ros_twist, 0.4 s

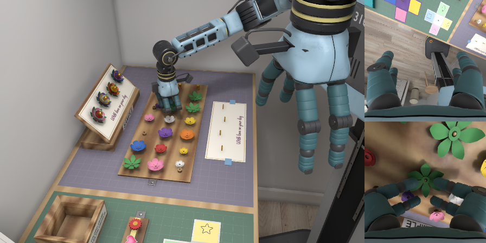R 400 -432 5, 0 0 -100, -16 99 0, 23, tips 19 -19 110, 19 21 110, -19 16 109, -19 -16 109. L 329 220 440, 0 0 -100, 0 -100 0, 112, tips 19 66 131, 19 -66 131, -19 -66 131, -19 66 131. Base. Camera 534 523 715, -15 -77 -62, -98 20 -2

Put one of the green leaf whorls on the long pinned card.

right_twist: {linear: {x: -0.031, y: 0.003, z: 0.048}, angular: {x: 0.00, y: 0.00, z: 0.00}}
right_gripper: {position: 0.008}
right_thumb: {thumb_x: 0.000, thumb_y: 0.003, thumb_z: -0.001}
right_index: {index_x: 0.000, index_y: -0.004, index_z: -0.002}
right_middle: {middle_x: 0.000, middle_y: -0.003, middle_z: -0.001}
right_ring: {ring_x: 0.000, ring_y: 0.003, ring_z: -0.001}
left_twist: {linear: {x: 0.000, y: 0.000, z: 0.000}, angular: {x: 0.00, y: 0.00, z: 0.00}}
left_gripper: {position: 0.112}
left_thumb: {thumb_x: 0.000, thumb_y: 0.000, thumb_z: 0.000}
left_index: {index_x: 0.000, index_y: 0.000, index_z: 0.000}
left_middle: {middle_x: 0.000, middle_y: 0.000, middle_z: 0.000}
left_ring: {ring_x: 0.000, ring_y: 0.000, ring_z: 0.000}
cmd_vel: {linear: {x: 0.000, y: 0.000}, angular: {z: 0.000}}
